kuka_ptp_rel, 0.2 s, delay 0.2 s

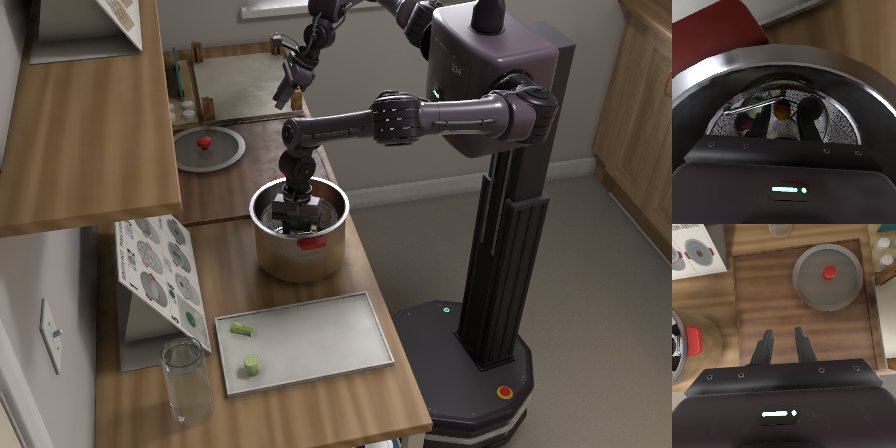R joints 115 91 -104 136 -78 -19 -38, 436 -350 245, 53 -9 -85, -17 -99 0, 31. L joints 101 0 -125 76 -65 11 45, 526 29 80, 9 15 -98, 85 -52 -1, 37. Torso joints 811. Base. Camera 944 1296 1263, -29 -71 -64, -93 37 1

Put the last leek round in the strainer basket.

R: PTP_REL {A1 -0.02, A2 -0.02, A3 -0.03, A4 -0.09, A5 0.06, A6 0.00, A7 -0.07}
L: PTP_REL {A1 4.73, A2 1.33, A3 3.02, A4 1.82, A5 -3.96, A6 3.18, A7 -0.78}
